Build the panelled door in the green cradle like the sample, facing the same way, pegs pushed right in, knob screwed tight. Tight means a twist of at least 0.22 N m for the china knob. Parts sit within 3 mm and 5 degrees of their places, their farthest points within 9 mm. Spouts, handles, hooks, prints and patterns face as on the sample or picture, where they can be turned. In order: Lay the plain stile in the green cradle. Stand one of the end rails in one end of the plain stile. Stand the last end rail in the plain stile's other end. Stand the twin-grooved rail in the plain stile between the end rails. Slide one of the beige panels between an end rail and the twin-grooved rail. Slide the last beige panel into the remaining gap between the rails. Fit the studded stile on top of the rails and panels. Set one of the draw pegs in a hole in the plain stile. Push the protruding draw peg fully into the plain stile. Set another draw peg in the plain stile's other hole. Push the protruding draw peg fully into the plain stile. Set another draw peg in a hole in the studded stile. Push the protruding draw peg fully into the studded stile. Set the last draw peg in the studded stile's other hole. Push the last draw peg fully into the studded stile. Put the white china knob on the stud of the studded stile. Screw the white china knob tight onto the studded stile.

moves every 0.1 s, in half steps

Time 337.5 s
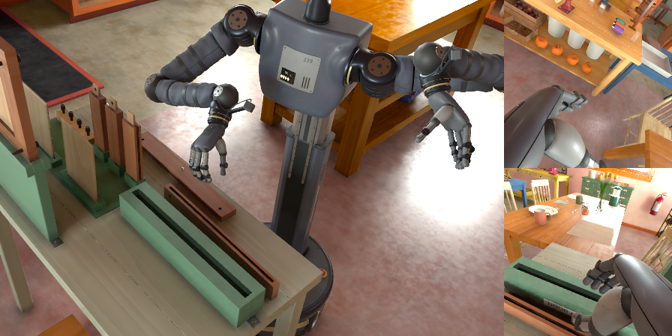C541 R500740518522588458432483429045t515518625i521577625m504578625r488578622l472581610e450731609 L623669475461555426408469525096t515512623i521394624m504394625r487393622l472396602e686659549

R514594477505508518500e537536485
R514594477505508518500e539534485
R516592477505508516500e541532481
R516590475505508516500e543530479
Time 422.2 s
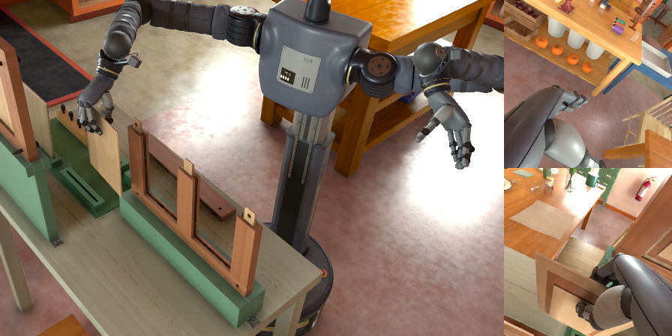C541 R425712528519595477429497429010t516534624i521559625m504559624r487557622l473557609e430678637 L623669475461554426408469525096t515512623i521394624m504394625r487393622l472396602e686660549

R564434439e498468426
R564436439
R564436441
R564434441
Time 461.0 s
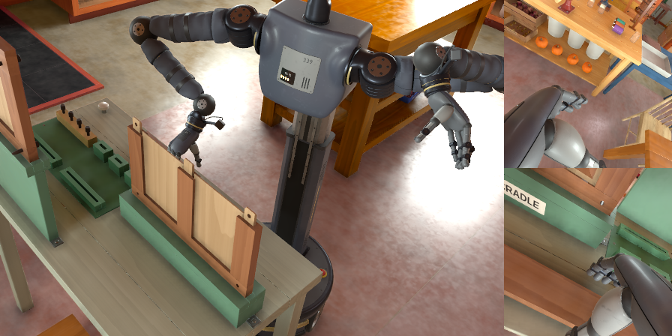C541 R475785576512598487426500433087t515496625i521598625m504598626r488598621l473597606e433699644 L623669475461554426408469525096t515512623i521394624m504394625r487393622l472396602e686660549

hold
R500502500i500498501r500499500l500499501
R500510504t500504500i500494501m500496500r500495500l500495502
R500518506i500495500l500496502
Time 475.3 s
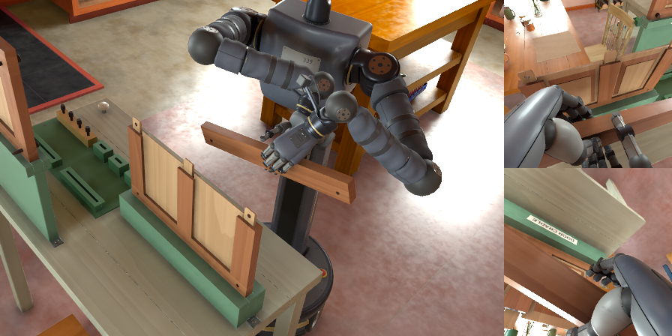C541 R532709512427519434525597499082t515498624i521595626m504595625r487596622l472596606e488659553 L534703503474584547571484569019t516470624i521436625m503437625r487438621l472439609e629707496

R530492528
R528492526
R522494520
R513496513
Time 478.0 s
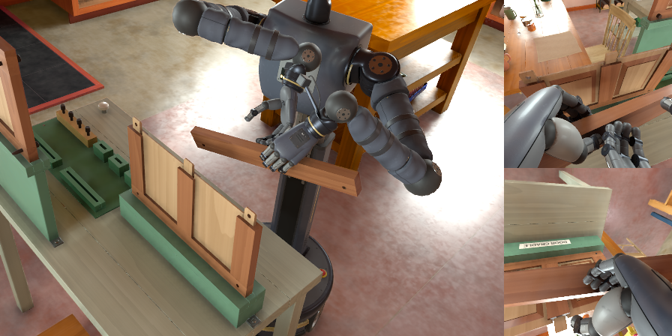C541 R522697521415541466552577464050t515515624i521579625m504580625r488581621l472582609e477645563 L534703503473584546570484570018t519467624i520432626m504436625r488439621l473440609e629707496

R460476497488530477500r499498500l500499500 Lt494479492i499521493m501509496
R462478497488528477500l500501500
R464476497488528479500m499500500
R466476499488528479500r500501500 Lt498475491i501516495m500507498
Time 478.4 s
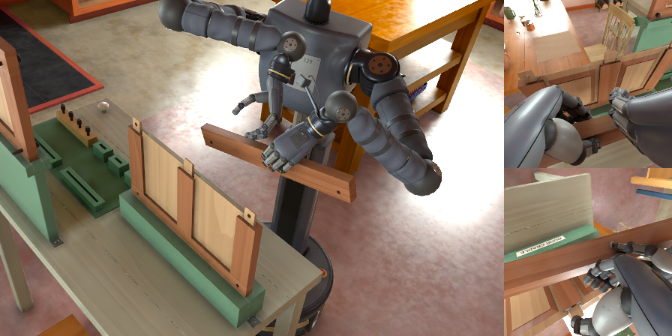C541 R515693520417552478555566449050t515514624i521579625m504580625r487580622l472582609e468646568 L534703503474584547570484569019t513471624i519437625m505437624r488438621l473439609e629707496

R466476499488528479500r500501500
R464476499488528477500
R464476499488526477500
R464476499488526477500 Lt501474490i499514495r500502499
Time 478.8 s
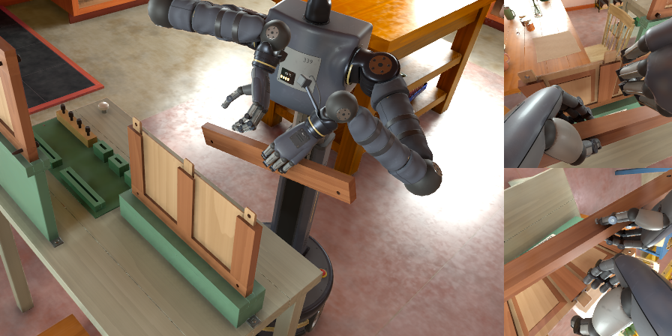C541 R507688520425565490552550431050t515514624i521579625m504580625r487580622l472582609e460647574 L534703503473584547571484569019t513471625i521437625m504437625r488438621l473439609e629707496

R464478499488526477500
R466478497488526479500
R466478497490526479500
R466476497490526477500
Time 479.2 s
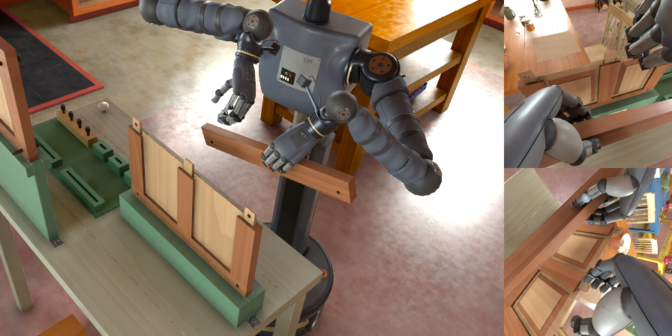C541 R500684520436577498545536418050t515514624i521579625m504580625r487580622l472582609e453649580 L534703503473584547571484569019t513471624i520437625m504437625r488437621l473439609e629707496

R464478497488528477500e474504532
R462478499488528477500e475502534
R464480499488526477500
R464480497488526477500 Lt502474491r500502500
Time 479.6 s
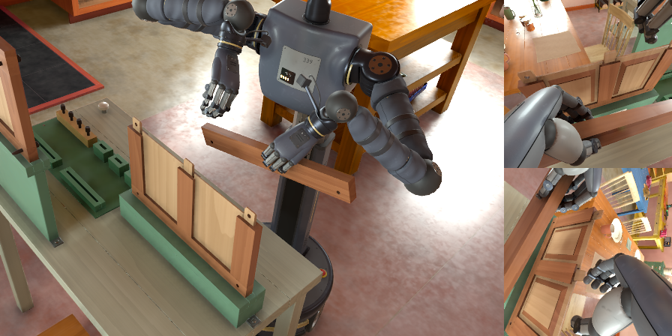C541 R493680519449586502534523409050t515514624i521579625m504580625r487580622l472582609e447650587 L534703503473584547571484569019t513471624i520437625m504437625r488437621l473439609e629707496

R464482497490526479500
R464482497490526479500
R466484499488526477500
R464484499488528477500
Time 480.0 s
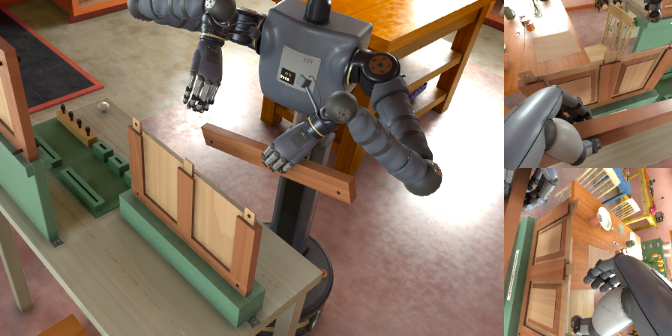C541 R485677519467594503516509402050t515514624i521579625m504580625r487580622l472582609e443653593 L534703503473584547571484569019t514471624i520437625m504437625r487437621l473439609e629707496

R464484501488526477500
R464486501490526477500
R464488501490526477500e484520523
R464490501488526477500e484522523
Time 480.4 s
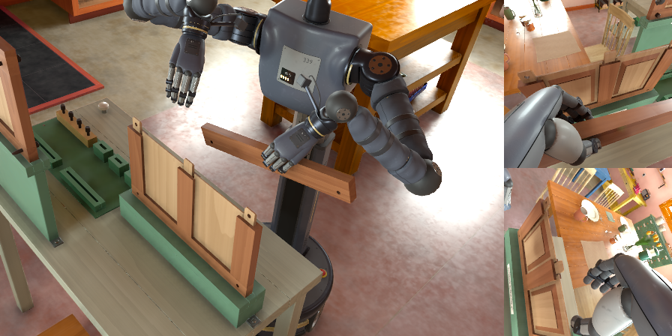C541 R478674518484599501497501400050t515514624i521579625m504580625r487580622l472582609e439656599 L534703503473584547571484569019t514471624i520437625m504437625r487437621l473439609e629707496

R466492501488526477500
R466494503490528477500 Lt503474491m500506498r500503499l500501500
R464496503490528479500 L494496500500500502500
R466496503488526479500 L486492497500502506500
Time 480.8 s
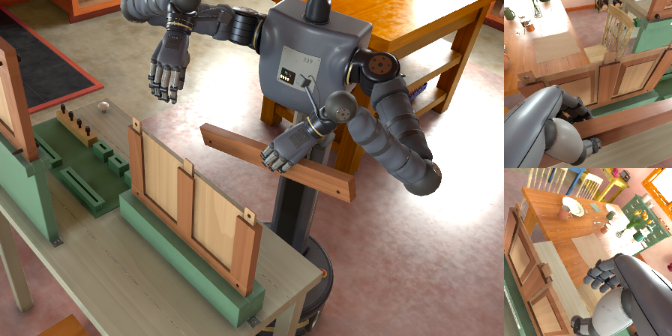C541 R472673518498600496479495402050t515514624i521579625m504580625r487580622l472582609e436660604 L533703503473584547571484569019t514471624i520436625m504437625r487438621l473439609e629707496

R466500505488526477500 L467484494503504510500
R466502507490526477500 L449476492503504514500
R466504507490526477500 L427468488504506520500
R467506509490526477500 L413466485506506524500
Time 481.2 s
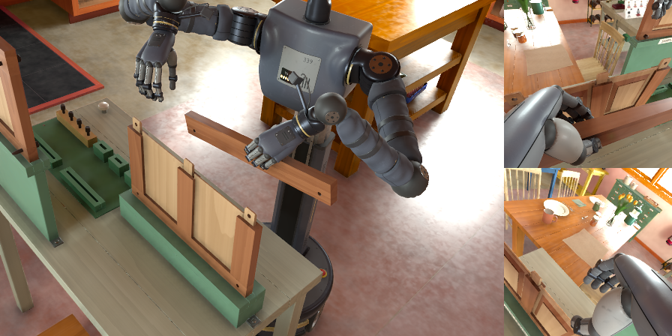C541 R465673519516598485458493410050t515514624i521579625m504580625r487580622l472582609e433665611 L520698501465579550575492566019t514471624i520436625m504437625r487438621l473439609e621708495

R469510510490528477500 L406468483506504524500
R469512512490528477500 L406470479504502520500
R471514512490526477500 L404472475501500516500
R471516514490526479500 L406474473501498512500
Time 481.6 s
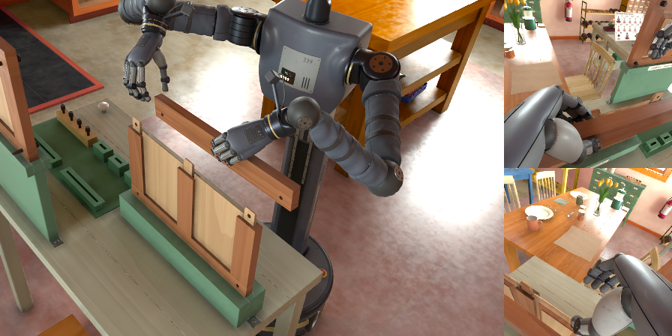C541 R459676521528592474440496420050t515514624i521579625m504580625r487580622l472582609e431669618 L500692496456573553577500564019t514471624i520436625m504437625r487438621l473439609e604708494

R475516514490524481500 L414478476
R481516511493520483500 L428480477500498504500
R487510509495514488500 L450484482
R492508507495510492500 L471490488498496502500
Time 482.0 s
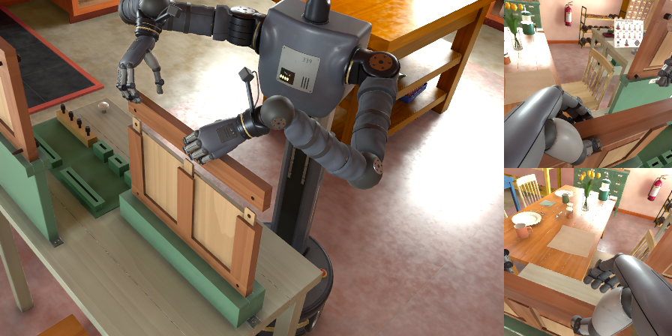C541 R455679523534587465429500429050t515514624i521579625m504580625r487580622l472582609e430673625 L486689492454572553576501565019t514471624i520436625m504437625r487438621l473439609e591704494

L488492495
hold
hold
Lr500502500l500502500
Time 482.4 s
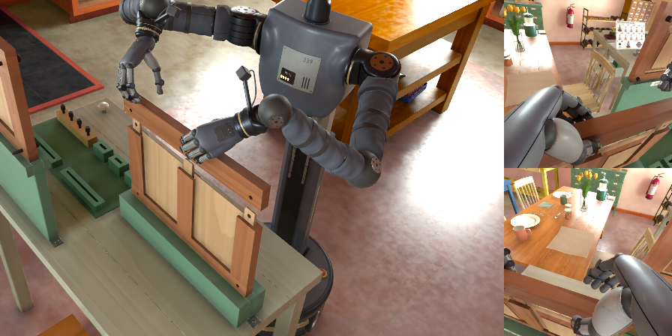C541 R455679523534587464428500430050t515514624i521579625m504580625r487580622l472582609e430673626 L485688491453572552575502566019t514471624i520436625m504437625r487438621l473439609e589703495

Rt500504500i500496500m500496500r500496500l500496500
R500504500500498498500t500505500i500495500m500495500r500495500l500495500
R498512498i500495500m500495500r500495500l500495500 L502498500
R496522496500498498500t500504500i500495500m500495500r500495500l500495500
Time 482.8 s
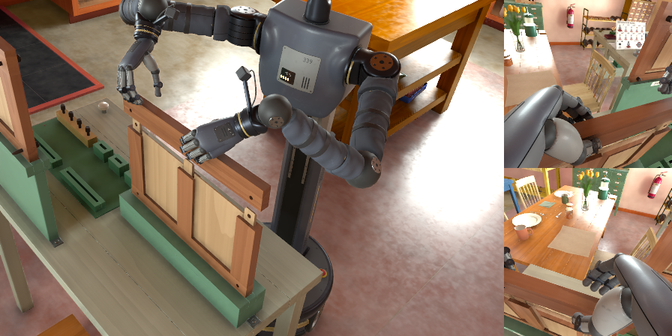C541 R454681522536586464429500430040t515519624i521574625m504574625r487575622l472577609e430674626 L485688491453572552575502566019t515471624i520436625m504437625r487438622l473440609e589703495

R496530496498498496500t500503500i500497500
R498534498t500509499i500496500e499510516
R500534500t500501500i500499500
R502524502t500507499i500496499m500498499
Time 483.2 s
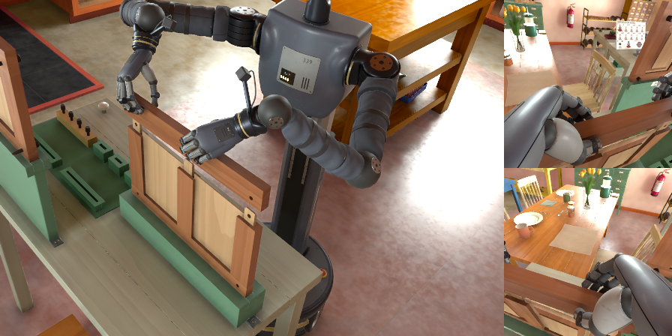C541 R454688522537585464430501429032t515524624i521570625m504571625r487572622l472574609e430676629 L485688491453572552575502566019t515471624i520436625m504437625r487438622l473440609e589703495

R502516502t500497501i500501500m500500501
R500508502m500501501
hold
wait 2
Rt500506500i500496500m500494500r500495500l500495500
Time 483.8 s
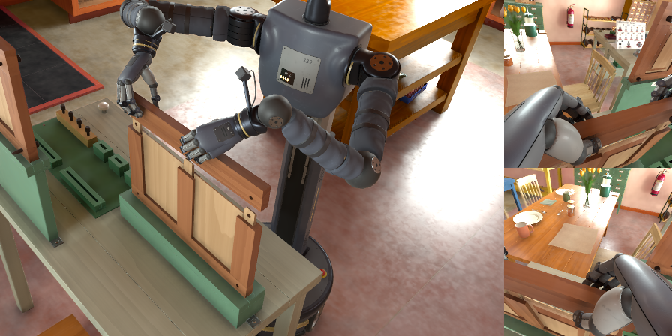C541 R454689522537585464429501429035t515522625i521571625m504572626r487572622l472574609e430677630 L485688491453572552575502566019t515471624i520436625m504437625r487438622l473440609e589703495

hold
Rt500506499i500495500m500494499r500495500l500495500
Rt500505500i500495500m500494499r500495500l500495500
Rm500497500r500495500l500495500
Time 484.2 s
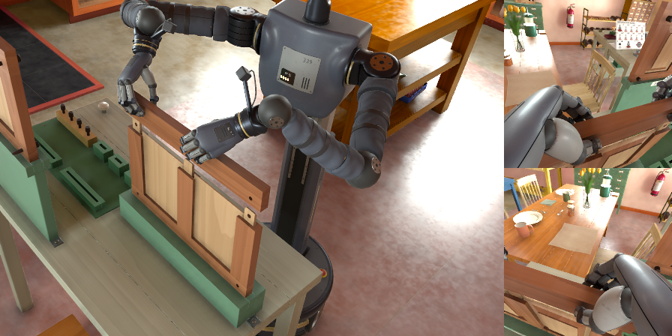C541 R454689522537585464430501429023t515528624i521566625m504565625r487566622l473568609e430677629 L485688491453572552575502566019t515471624i520436625m504437625r487438622l473440609e589703495

Rt500499500i500495500m500499500r500495500l500495500
Rt500509498i500497499m500498499r500499500l500496500
R502500500t501518494i500493498m500496498r500498499l500497500
Rt502526490i499490496m500494497r500497499
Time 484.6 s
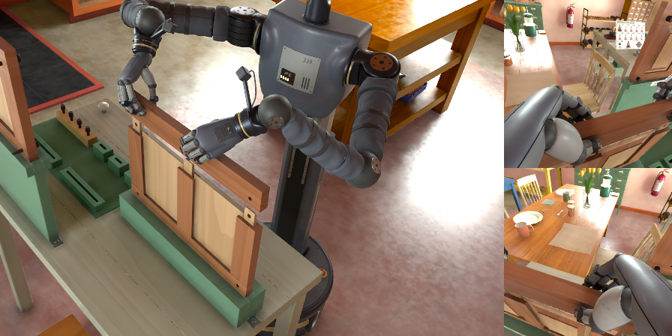C541 R454689522537585464430501429021t515528625i521564625m504564625r487564622l472563609e430677629 L485688491453572552575502566019t515471624i520436625m504437625r487438622l472440609e589703495

Rt502524491 Lr501503499l501502499
Rt502524491i499488496m501493497l501497499
R500498502500500500500t502524492m501493498r501496499
hold
